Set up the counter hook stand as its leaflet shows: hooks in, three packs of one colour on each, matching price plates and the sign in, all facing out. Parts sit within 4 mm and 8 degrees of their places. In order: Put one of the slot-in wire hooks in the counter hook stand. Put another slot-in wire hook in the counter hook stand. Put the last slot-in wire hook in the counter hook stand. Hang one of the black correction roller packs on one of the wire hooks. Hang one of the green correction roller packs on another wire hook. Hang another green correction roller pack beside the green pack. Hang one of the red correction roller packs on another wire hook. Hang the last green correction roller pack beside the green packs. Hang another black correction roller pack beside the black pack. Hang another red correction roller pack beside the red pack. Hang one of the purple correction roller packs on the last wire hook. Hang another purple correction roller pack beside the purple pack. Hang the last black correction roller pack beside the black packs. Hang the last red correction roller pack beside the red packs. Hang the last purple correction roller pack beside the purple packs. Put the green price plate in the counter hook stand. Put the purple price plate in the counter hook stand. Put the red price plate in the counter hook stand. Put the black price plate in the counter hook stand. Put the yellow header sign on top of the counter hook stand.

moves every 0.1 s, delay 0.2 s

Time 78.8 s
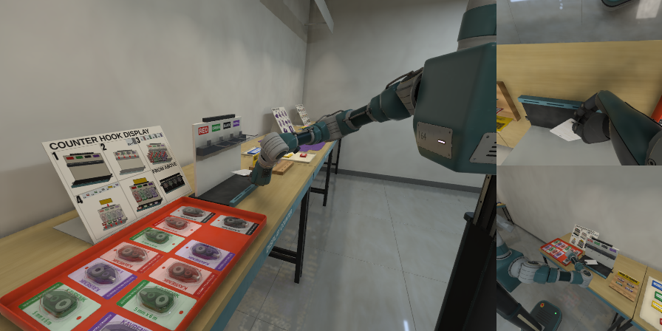C517 R510577481460522589505598478000t515541624i524552625m506553625r490541557l479540552e588532492

R504490482483512536500r500501499l500501499
R505491482482511536500
R506492481481510536500
R507494480480509537500
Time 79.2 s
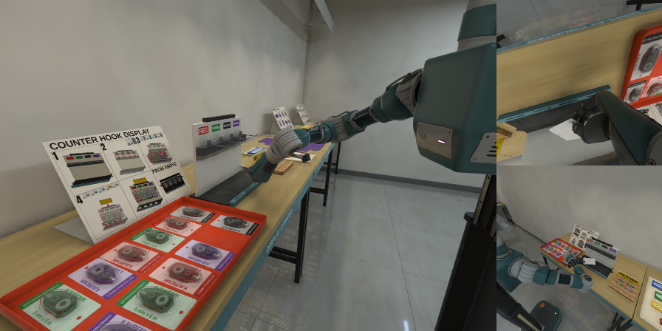C517 R511573474464526589457581459000t515541624i524552625m506553625r490542556l478541551e598533494

R509496480480507537500e532500505
R510498481480505537500
R512500481480504537500
R513502480480503537500
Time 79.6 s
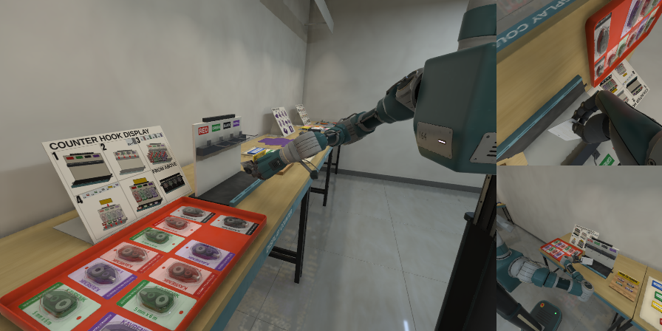C517 R514571466459534585422535448000t515541624i524552625m506553625r490543556l478541551e610534496

R514504479479501537500
R515508480479500537500
R516512480479499537500e522522485
R517515479479497536500e517525481
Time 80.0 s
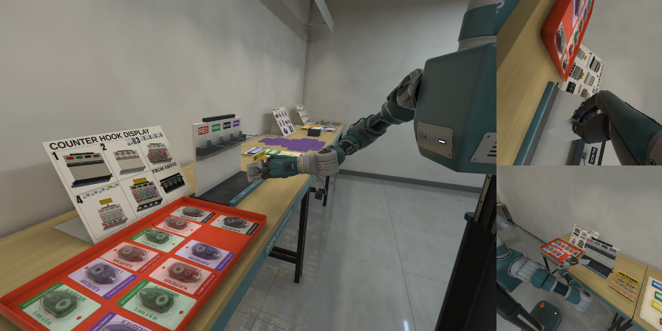C517 R519572458444536575417476450000t515541624i524552625m506553625r490543556l478541551e622541493

R518519478479495536500e512528478
R520523477479494536500e508532474
R521526477479493535500e502534470
R521528476479491534500e497534467
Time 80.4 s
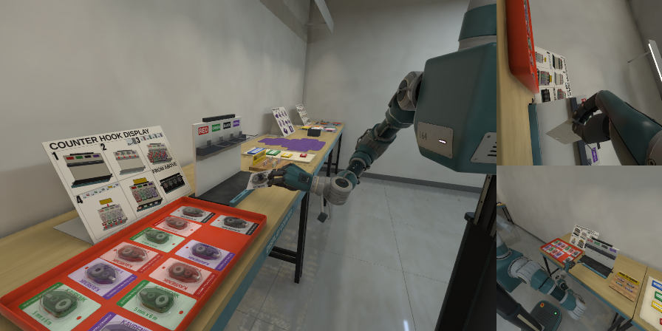C517 R525577451428529563439431461000t515541624i524552625m506553625r490543556l478541551e627548488

R519528478481490531500
R517526481484491527500
R512524486488494520500
R508523490492496514500
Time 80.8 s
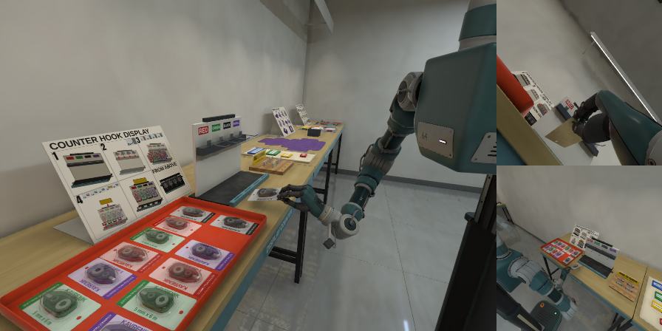C517 R534588440411506545486402486000t515541624i524552625m506553625r490543556l478541551e626565471

R504521495496498507500
R502519498
R501512499
R501504499500501500500
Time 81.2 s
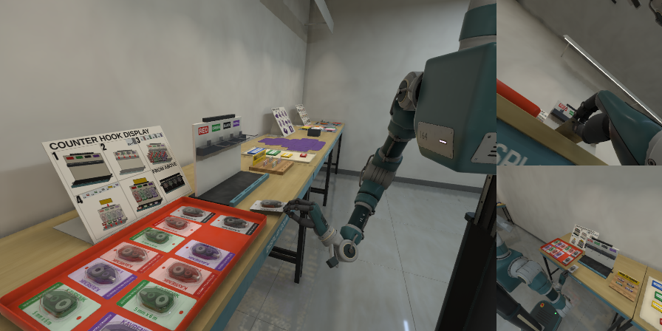C517 R537597437408496540503400496000t515541624i524552625m506553625r490543556l478541551e623571463

hold
hold
hold
hold
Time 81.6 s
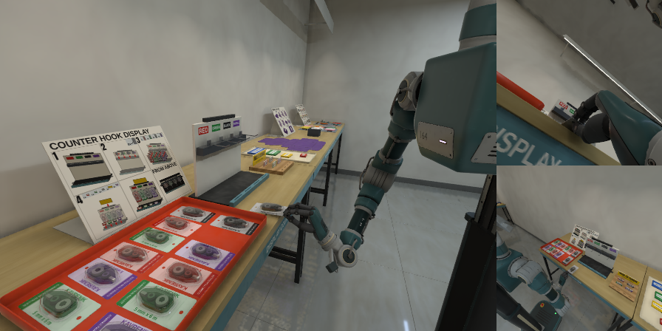C517 R537599437409496540503400497000t515541624i524552625m506553625r490543556l478541551e623571462

Rt501512496
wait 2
R500500499500500501500
R500501499500500502500
R500501499500500502500
R500501499501500502500
R500500499501501503500e502504493
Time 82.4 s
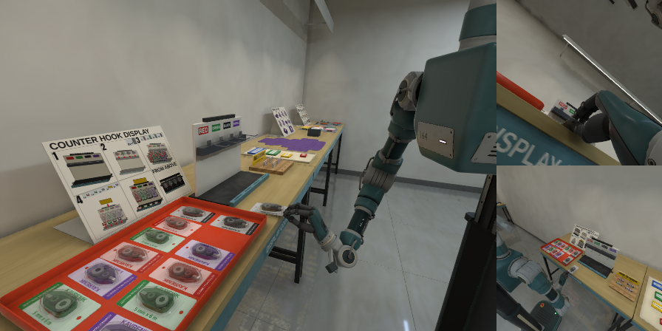C517 R537599437409494540505400497000t515541624i524552625m506553625r490543556l478541551e622572461

R500500499501501503500e504505490
R501501499501501503500
R501502499
R500502499500500502500
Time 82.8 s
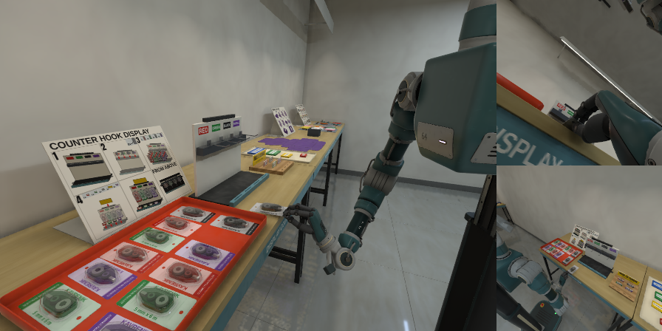C517 R536599437409491541508400496000t515541624i524552625m506553625r490543556l478541551e623573458

R500503499
R500504499
R500504499
R500503499
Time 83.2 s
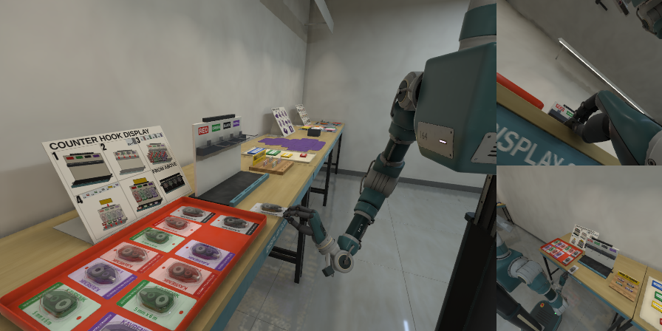C517 R536600437410489541511401496000t515541624i524552625m506553625r490543556l478541551e622574457

hold
hold
hold
Rt500506498i499497499m500497498
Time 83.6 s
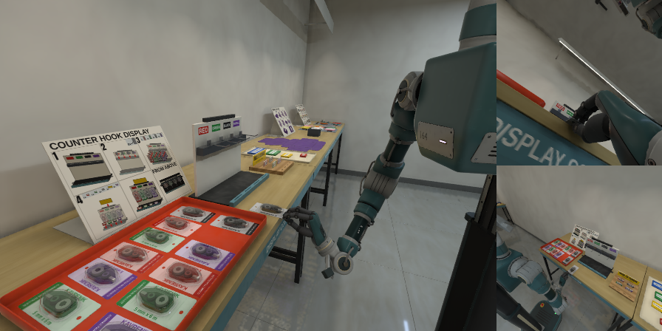C517 R536601437410489541511401496000t515541624i524552625m506553625r490543556l478541551e621574456

R501500499t499500500i500499500m500499500
Rt500499500i500501500m500501500
Rt500498500i500501500m500502500
Rt500498500i500502500m500502500
Rt500497500i500503500m500503500
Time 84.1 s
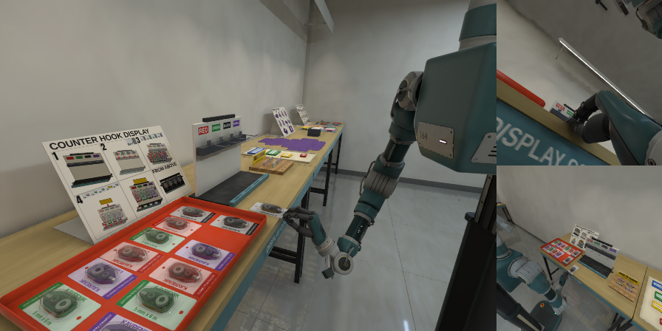C517 R536601437410489541511401496000t514540624i524554625m506554625r490543556l478541551e622574456

Rt500492500i500509500m500508500r500500503l500500502
Rt501492500m500508500r500499504l500499503
Rr500497504l501498506
Rr500498505l500499503
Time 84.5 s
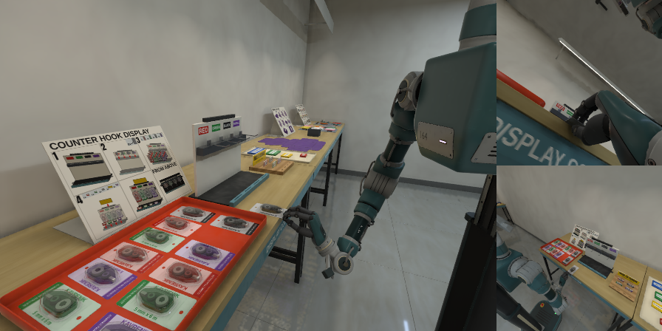C517 R536602437410489541510401496007t514536624i524558625m506558625r490542557l478541551e622574456

Ri500501500r500499505l500500502
Rt500499500l500500502
hold
Rr500500502
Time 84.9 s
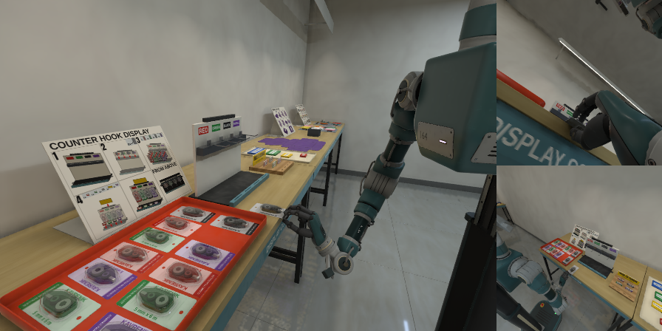C517 R536602437410489541510401496019t515530624i524564625m506564625r490540564l478540556e622574456

Rl501500502
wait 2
R507499496e509501497
R514497492l500499500e517501495
R521496489e521500495
